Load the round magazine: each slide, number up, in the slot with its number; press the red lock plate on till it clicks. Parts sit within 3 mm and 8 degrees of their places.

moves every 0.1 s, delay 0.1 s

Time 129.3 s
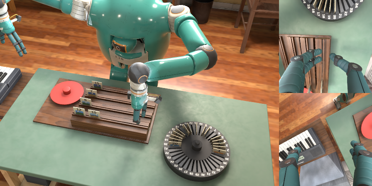C545 R353712536500600501580500441126t500425646i512574647m488574647e355675607 L498724443501600502475502403019t500519646i512482647m488483646e561681477

L436499520499499501500
L437500520498499501500
L440500519
L451501515
L467503510499499501500
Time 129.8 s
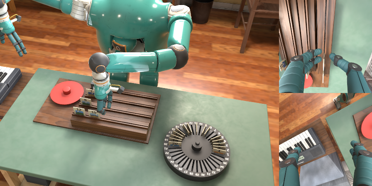C545 R353712536500600501580500441126t500425646i512574647m488574647e355675607 L464724453501600500477500403019t500519646i512482647m488483646e533679477

L483503505
L494501502
hold
hold
hold
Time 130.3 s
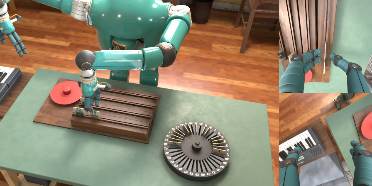C545 R353712536500600500580500441126t500425646i512574647m488574647e355675607 L455725456500600499477499403019t500519646i512482647m488483646e525679479

hold
L501508500t500495500i500505500m500505500
L502516500500501499500
L502517500t500495500i500505500
L500514501500500500500t500495500i500505500m500505500
L500508501t500495500i500505500m500505500
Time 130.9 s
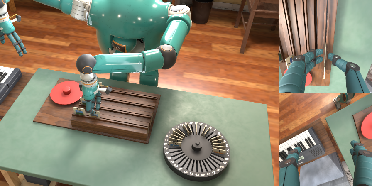C545 R353712535500600500580500441126t500425646i512574647m488574647e355675607 L455730456501600499477499403011t500514646i512487647m488487646e525682479

Lt500495500i500505500m500505500
Lt500495500i500505500m500505500
L500499499t500495500i500505500m500505500
L500493499t500488494i500509496m500509496
L502487500500499500500t500477486i500518490m500518490
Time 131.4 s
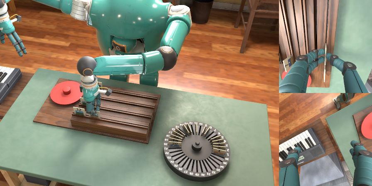C545 R353712536500600500580500441126t500425646i512574647m488574647e355675607 L455732456500600499477499403000t500509646i512492647m488492647e526683479

L512486499500495501500t500469477i500525484m500525484
L525489498501490502500m500524485
L543494496501484503500t500470479i500526485m500525485
L556498495501478503500m500525486
L563500494502475503500
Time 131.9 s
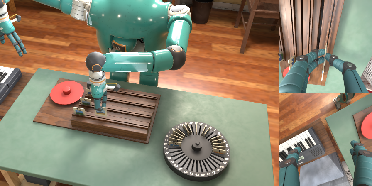C545 R353712536500600500580500441126t500425646i512574647m488574647e355675607 L466726455498600499491499400000t500506644i512493646m488493646e537681477

L564500494502475504500
L565500495501475504500
L565500495500475504500
L564500495500475504500
L564500494500475503500e557493527
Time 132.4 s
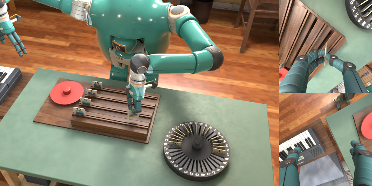C545 R353712535500600500580500441126t500425646i512574647m488574647e355675607 L500726452490599497537501407000t500506644i512493646m488493646e574683481

L564499494500475503500e555493532
L564500495499475503500e550493535
L565501495498474503500e548492540
L565499495498474503500
L563500496498475503500
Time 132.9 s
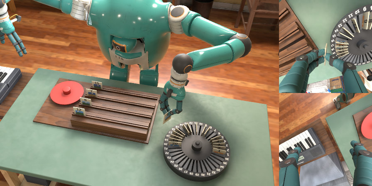C545 R353712535500600500580500441126t500425646i512574647m488574647e355674607 L535726450486598489576503435000t500506644i512493646m488493646e603679499

L560500495497477502500
L551503496497481501500
L538506497498485501500
L521509498499491501500
L509509499
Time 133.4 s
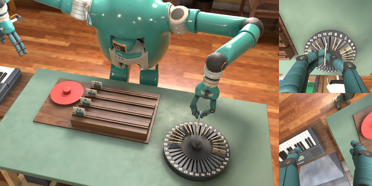C545 R353712536500600500580500441126t500425646i512574647m488574647e355675607 L564727448488597480595505468000t500506644i512493646m488493646e617674518

L503506500500499500500
hold
hold
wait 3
Lt500471481
hold
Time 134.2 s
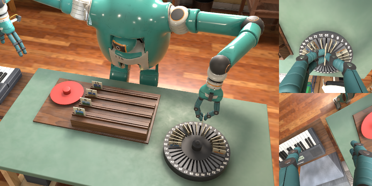C545 R353712536500600500580500441126t500425646i512574647m488574647e355674607 L566730447488597479596506472000t500506644i512493646m488493646e618674519

hold
L499502502
L498505504501501500500
L499511503
L499516501
L500516500
L500512500
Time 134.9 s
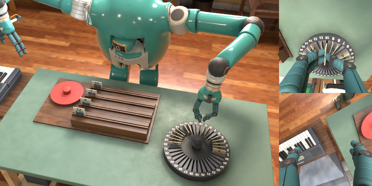C545 R353712536500600500580500441126t500425646i512574647m488574647e355674607 L565735448488597480595506471000t500506644i512493646m488493646e618675519

L500509501501500500500m500526485
L500507502503500499500
L500507499507500498500
L499507494511500497500
L498508493513500496500
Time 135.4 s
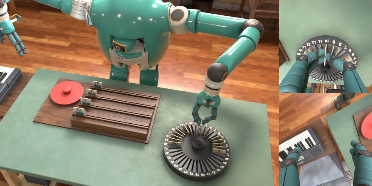C545 R353712536500600500580500441126t500425646i512574647m488574647e355674607 L566739449489598485596506471000t500506644i512493646m488493646e617677517

L497507494513500496500
L498504496508500497500
hold
hold
hold
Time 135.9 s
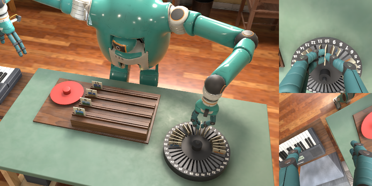C545 R353712535500600500580500441126t500425646i512574647m488574647e355674607 L565742446494600502596506472000t500506644i512493646m488493646e610683506

hold
Lt500478487i500520490m500520490
Lt500492496i500507497m500507497
Lt500501500i500499500m500499500
Lt500502500i500498500m500498500
Lt500503500i500497500m500497500
Lt500503500i500496500m500496500
Lt500509500i500492500m500492500
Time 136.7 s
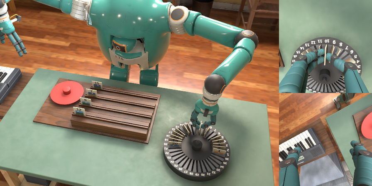C545 R353712536500600500580500441126t500425646i512574647m488574647e355674607 L565742446494600502596506472002t500510645i512491647m488490646e611683507

hold
Lm500493500
Lt500506501
L501499500t500506502m500499500
L500493500
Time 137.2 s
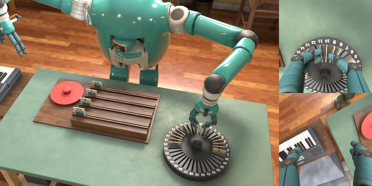C545 R353712536500600500580500440126t500425646i512574647m488574647e355674607 L565742446494600502596506472016t500515644i512483647m488482646e611683507

L496488502500501500500t500506502e500492501
L482488510500507500500t500501500
L467491519500513500500t500499500
L453496527500518499500t500498500
L445499532500521499500
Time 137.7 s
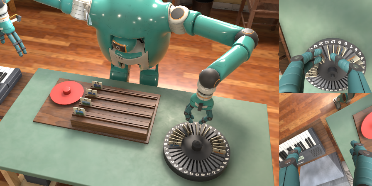C545 R353712536500600500580500440126t500425646i512574647m488574647e355675607 L555737452495600502591505460021t500520646i512483647m488482646e608681504

L440499534500523500500
L441499534500522500500
L440500535500523500500
L440500535500523500500e460506470
L441500535500523500500e456504471
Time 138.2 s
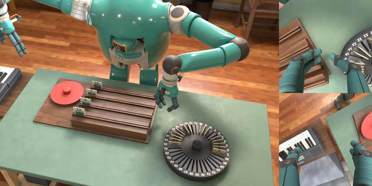C545 R353712536500600500580500441126t500425646i512574647m488574647e355675607 L527737469498600503570503429020t500519646i512483647m488482646e597685493

L440500535499523500500
L441500535499522500500
L441499536500522500500
L441500535500523500500
L441500535499523500500
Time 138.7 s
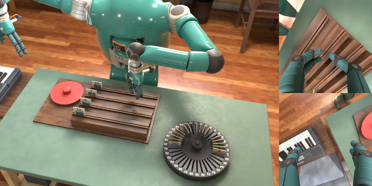C545 R353712535500600501580500441126t500425646i512574647m488574647e355674607 L495737487500600502534502406019t500519646i512483647m488482646e568687479

L441500535499523501500
L441500535499522501500
L444500533499521501500
L450500530499520501500
L463501523500515501500
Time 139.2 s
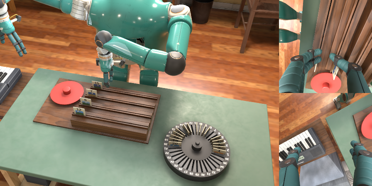C545 R353712536500600501580500441126t500425646i512574647m488574647e355674607 L463737505501600500493500400019t500519646i512483647m488482646e531688478

L477503514500509501500
L490503506
L497501501
L500500500500500500500
hold
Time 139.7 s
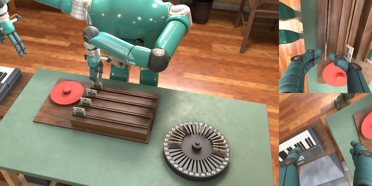C545 R353712535500600500580500441126t500425646i512574647m488574647e355674607 L452738512500600499478499403019t500519646i512483647m488482646e519687481

hold
hold
L499507499t500494500i500505500m500504500
L499515499
L499517500499501500500t500494500i500505500m500504500
L500513500t500494500i500505500m500504500
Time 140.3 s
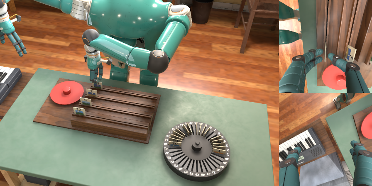C545 R353712535500600500580500441126t500425646i512574647m488574647e355674607 L451743512501600499477499403010t500514646i512487647m488486646e518690481

L500507500t500494500i500505500m500504500
L500502500t500494500i500505500m500504500
Lt500495500i500505500m500504500
L500498500t500499500i500501500m500504501
L501489500m500505500
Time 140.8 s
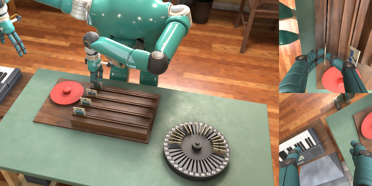C545 R353712536500600500580500441126t500425646i512574647m488574647e355674607 L451744512500600498477498403001t500508646i512491647m488490647e519691481

L504479497t500492496i500507497m500504498
L516473488501503501500t500479488i500516492m500513493
L530472477502507502500t500468480i500525487m500520488
L543478468502509503500t500467477i500527485m500524486
L550486463502511503500t500469478
